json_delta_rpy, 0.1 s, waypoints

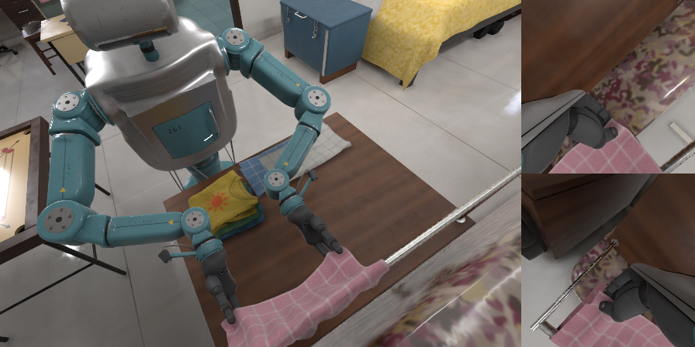R 743 -121 903, 89 0 46, 46 0 -89, 0, tips 15 43 122, 21 54 124, 4 53 123. L 748 136 889, 88 0 47, -47 0 88, 0, tips 17 -43 122, 21 -56 125, 5 -55 123. Base. Camera 839 -39 1430, -55 21 -81, 51 85 -12

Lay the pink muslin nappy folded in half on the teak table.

{"right": {"position": {"x": -15.3, "y": -0.7, "z": 18.2}, "rotation": {"roll": 0.0, "pitch": -1.3, "yaw": 0.0}, "thumb": {"thumb_x": 2.4, "thumb_y": 11.5, "thumb_z": -4.7}, "index": {"index_x": -0.3, "index_y": -8.3, "index_z": -2.9}, "middle": {"middle_x": 0.2, "middle_y": -1.8, "middle_z": -0.9}}, "left": {"position": {"x": -16.4, "y": 0.8, "z": 20.4}, "rotation": {"roll": 0.0, "pitch": -1.0, "yaw": 0.0}, "thumb": {"thumb_x": 0.9, "thumb_y": -11.9, "thumb_z": -4.9}, "index": {"index_x": -1.1, "index_y": 9.2, "index_z": -3.5}, "middle": {"middle_x": 0.1, "middle_y": 2.4, "middle_z": -1.1}}, "base": {"forward": 0.1, "left": -0.5, "turn_left": 0.0}}
